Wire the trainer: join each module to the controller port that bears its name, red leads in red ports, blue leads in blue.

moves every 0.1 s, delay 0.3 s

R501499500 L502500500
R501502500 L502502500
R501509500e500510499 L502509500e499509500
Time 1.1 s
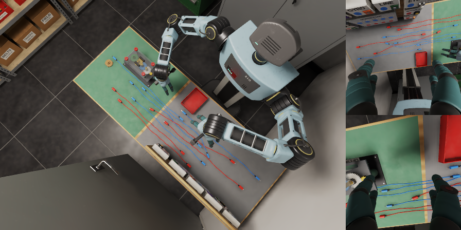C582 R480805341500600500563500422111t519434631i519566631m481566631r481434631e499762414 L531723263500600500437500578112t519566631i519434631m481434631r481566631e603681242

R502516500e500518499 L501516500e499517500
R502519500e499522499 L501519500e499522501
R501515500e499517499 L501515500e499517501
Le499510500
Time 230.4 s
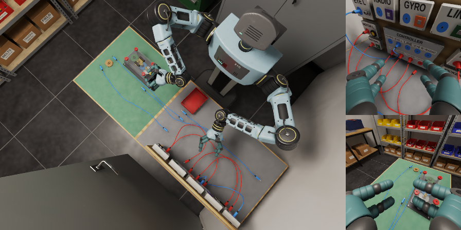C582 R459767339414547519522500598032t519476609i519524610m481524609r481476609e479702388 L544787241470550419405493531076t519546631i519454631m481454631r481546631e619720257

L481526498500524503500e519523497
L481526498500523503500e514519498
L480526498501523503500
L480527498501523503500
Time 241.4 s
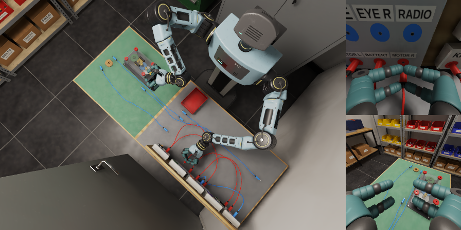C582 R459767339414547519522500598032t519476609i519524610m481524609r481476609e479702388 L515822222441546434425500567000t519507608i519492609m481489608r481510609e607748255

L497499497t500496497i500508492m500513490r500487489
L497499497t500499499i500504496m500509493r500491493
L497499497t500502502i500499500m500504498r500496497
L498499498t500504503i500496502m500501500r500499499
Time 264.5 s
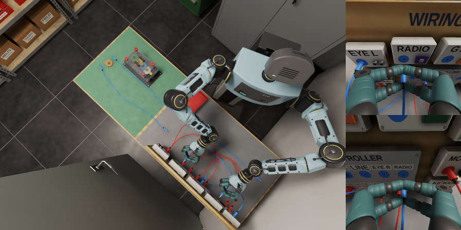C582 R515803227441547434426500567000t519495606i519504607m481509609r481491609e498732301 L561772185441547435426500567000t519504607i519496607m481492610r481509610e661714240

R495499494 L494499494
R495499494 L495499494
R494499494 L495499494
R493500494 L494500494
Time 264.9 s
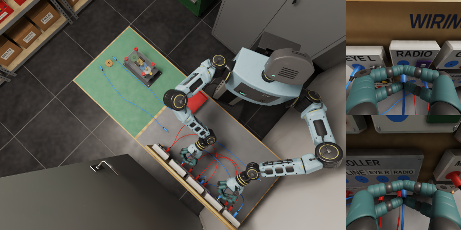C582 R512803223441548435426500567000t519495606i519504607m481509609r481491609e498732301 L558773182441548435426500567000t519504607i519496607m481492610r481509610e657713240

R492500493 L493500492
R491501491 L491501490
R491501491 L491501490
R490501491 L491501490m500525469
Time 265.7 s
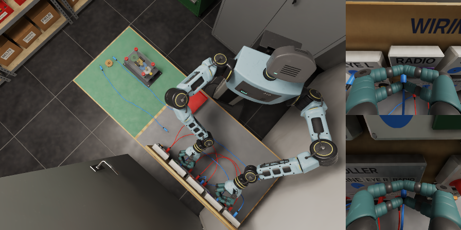C582 R509803220441548435426500567000t519495606i519504607m481509609r481491609e499733301 L555772179441548435426500567000t519504607i519496607m481491609r481509609e650713241

hold
R493502494i500479475r500525470 L494501493i500522474r500475469
R494502495t500510491i500484483m500480479r500520479 L495501495t500490490i500516482m500520478r500479478
R496502497t500499499i500498496m500493493r500507493 L497501497t500501498i500503495m500507492r500492492
R498502499t500491503i500509502m500504500r500495500 L499501499t500510502i500491501m500495499r500504499
R502499504t500491503i500511503m500506501r500493501 L503499503t500510502i500490502m500493500r500506500
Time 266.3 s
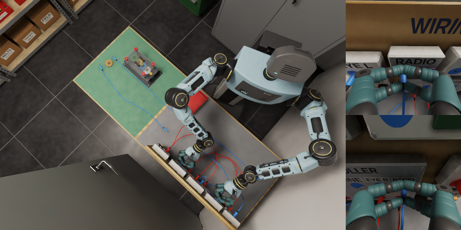C582 R509803220442548435425500567000t519495606i519504607m481509609r481491609e498733301 L555772179441548435426500567000t519504607i519496607m481491609r481509609e649713241

R507496509t500493502m500507502r500492502 L508495508m500493502r500507502
R514489516i500505501m500506502 L514489516t500503501r500506502
R521482523m500502500r500498500 L521482524m500499501r500502501
R527475530 L527475531
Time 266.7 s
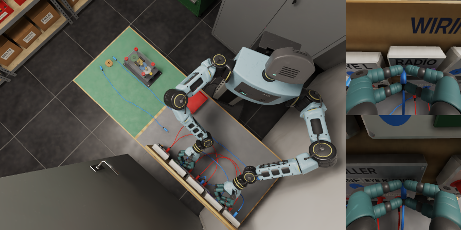C582 R509803220441548435426500567005t519488608i519510608m481511608r481489608e498732301 L554773178441548435426500567006t519512608i519490607m481489608r481511607e651713240

R529471534500501500500t500494500i500506500m500505500r500495500 L532472534500499500500t500506500i500493500m500494500r500505500
R525470534500503500500t500491500i500509500m500508500r500492500 L535473532501495500500t500509501i500490501m500491500r500508500
R519472531500505501500t500492500 L536479528501491500500t500508500
R508476525500508501500i500505500 L536487520500485500500i500495500r500505500
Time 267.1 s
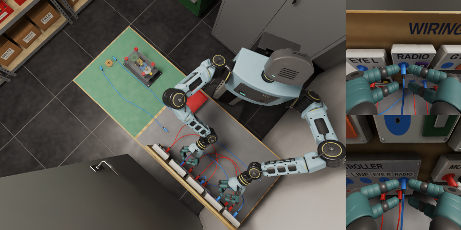C582 R514799226442548435426500567013t519485609i519515609m481516609r481484609e497730303 L560768185441548435426500567013t519515609i519486609m481485609r481516609e658708242

R498480520500510501500 L536496514500481499500
R491484517500512500500 L537501510500478499500
R489485516500512500500 L537504509500476499500
R488485516500513500500 L537503508500475500500
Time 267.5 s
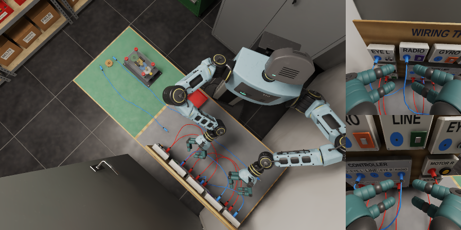C582 R521789237439548437429500570030t519476609i519523609m481523609r481477609e497725304 L572760195447548430420499560031t519524609i519477609m481476609r481523609e669701248

R489485516500512501500 L537504509500475500500
R489485516500512501500 L538504509500475499500
R489485515500512501500 L538504509500475499500e489492506
R489485515500513501500 L538503509499474499500e488493505
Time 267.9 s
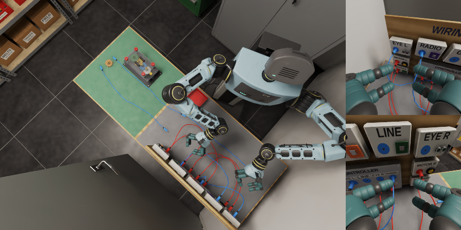C582 R518784242431548446439501579031t519476609i519524609m481524609r481476609e497723306 L585761197467548419407500538032t519524609i519476609m481476609r481524609e670698251

R488485515500513501500e500493504 L537503509499474499500e488495503
R489485516500513500500e502488504 L537503509499474499500e492500498
R489485516500513500500e504483504 L538504510500475500500e498507493
R490485515500512500500e506480504 L538504510500475500500e498509491
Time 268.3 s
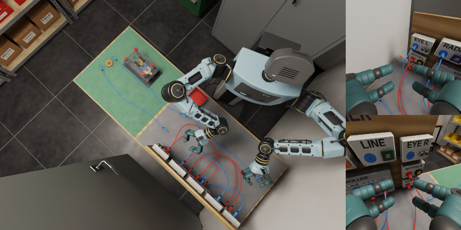C582 R514779248423547456451500587032t519476609i519524609m481524609r481476609e496722308 L598762200491548413401500510032t519524609i519476609m481476609r481524609e668696252

R490485515500512501500e507479505 L538504510500475500500
R489485515500512501500e507479506 L538504510500474499500
R489485516500513501500e507480506 L537504511500475499500
R489485516500512500500e508480507 L536504511500475499500
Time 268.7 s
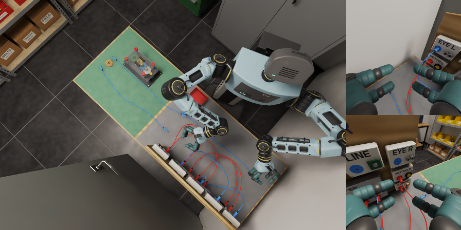C582 R509774253418547468464500593032t519476609i519524609m481524609r481476609e497717309 L611763203516547413402500481032t519524609i519476609m481476609r481524609e667697251

R491486515500512500500e508481506 L534503511500477499500
R493488512500509500500e506486505 L528503509500481499500
R496492509500507501500 L520502507500486500500
R498495505 L512501504
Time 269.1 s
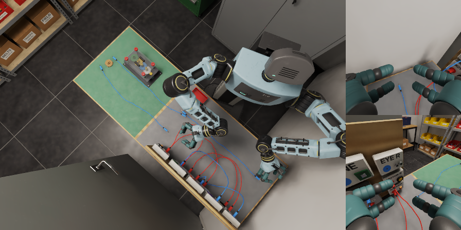C582 R505769258414547480477500597032t519476609i519524609m481524609r481476609e499710312 L624765206540547421411500455032t519524609i519476609m481476609r481524609e667698250

R499498503
L502500502
hold
hold
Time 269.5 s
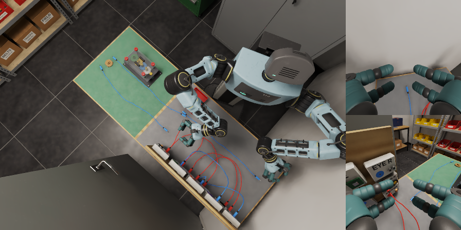C582 R503766261412546488486500599032t519476609i519524609m481524609r481476609e500706313 L632765209553547430421500439032t519524609i519476609m481476609r481524609e667699250

hold
B500498499
B501491495
B502481488
B502470482
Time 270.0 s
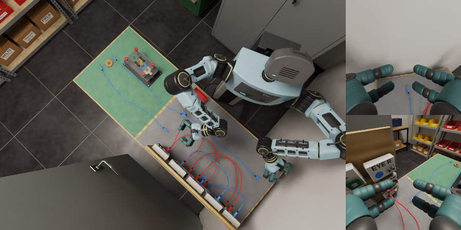C582 R503766262412546488487500599032t519476609i519524609m481524609r481476609e500706313 L632766209554547430421500439032t519524609i519476609m481476609r481524609e667699250

B502461477
B503453473
B503447469
B503442465
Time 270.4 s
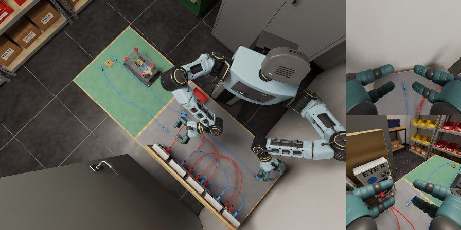C582 R495765267411546491490500599032t519476609i519524609m481524609r481476609e492706319 L623766210552548429419500441032t519524609i519476609m481476609r481524609e657699250

B503438463
B504436462
B504436462
B503438463
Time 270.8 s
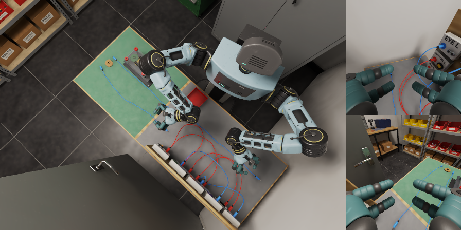C582 R466766286411546499499500600032t519476609i519524609m481524609r481476609e470706338 L588766218545547424414500449032t519524609i519476609m481476609r481524609e628699254

B503441465
B503446468
B503452471
B502460476
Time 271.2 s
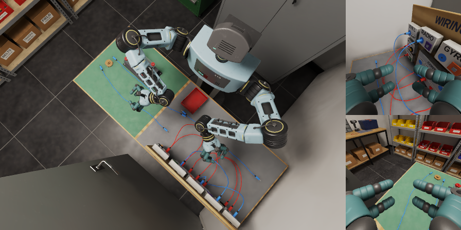C582 R434766312412546509510500599032t519476609i519524609m481524609r481476609e444706363 L548766231536547420409500459032t519524609i519476609m481476609r481524609e592699262

R503499499500500500500 B502469481
B502478487
B501488493
hold
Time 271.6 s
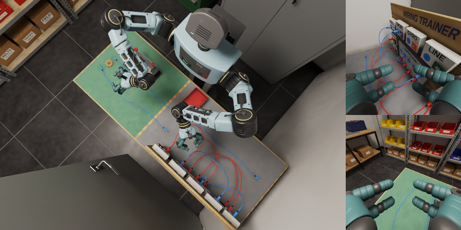C582 R412766335413546517519500598032t519476609i519524609m481524609r481476609e427706385 L518765244529547417406500467032t519524609i519476609m481476609r481524609e565699271

hold
hold
hold
hold
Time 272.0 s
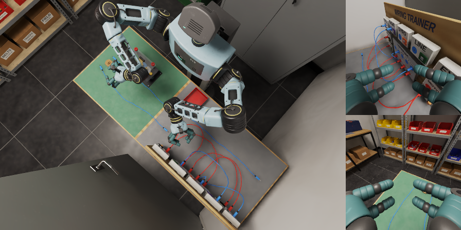C582 R407766342414547519522500598032t519476609i519524609m481524609r481476609e422706392 L510765248527547416405500470032t519524609i519476609m481476609r481524609e557699274

R495506506500504500500 L496505505500499500500
R491512508500508500500 L493511508500498500500
R486520513500513500500 L488521512500496500500
R480527516500518500500 L483527516500495500500
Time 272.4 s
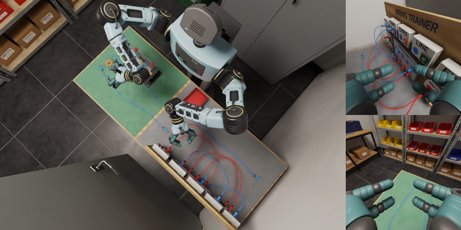C582 R407766342413546519522500598032t519476609i519524609m481524609r481476609e422706392 L511766248527547416405500469032t519524609i519476609m481476609r481524609e557699274

R476532520500521500500 L480532520500495500500
R474535522500523500500 L478535522500494500500
R475536523499523500500 L478536523500494500500
R475536523499524500500 L478537523500494501500
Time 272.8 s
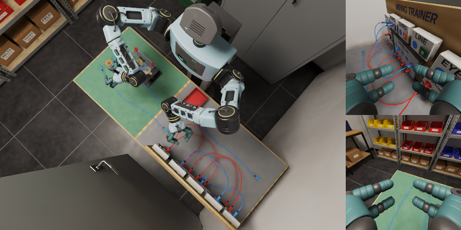C582 R403772345417546531534500594032t519476609i519524609m481524609r481476609e421710390 L507771251530547417406500466032t519524609i519476609m481476609r481524609e548702274

R475536523500524500500 L479537522500494501500
R475536522500524500500 L478537522501494501500
R476537522500523500500 L478537522501494500500e463534516
R476536521499523501500 L478536522501494500500e466534518
